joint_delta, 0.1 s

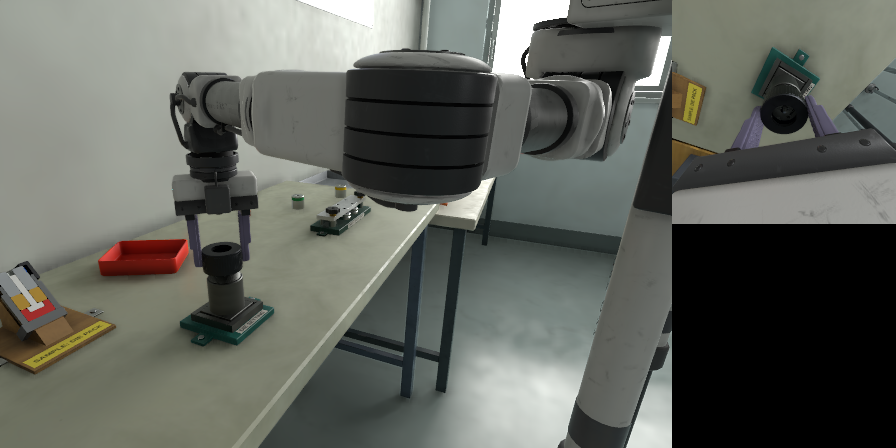R joints -97 91 89 109 88 91 -167, 590 320 114, 0 -1 -100, -42 -91 1, 57. Torso joints 644. Base. Camera 74 587 356, 68 -66 -33, -70 -72 1

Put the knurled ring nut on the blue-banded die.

R500497504501504497500490
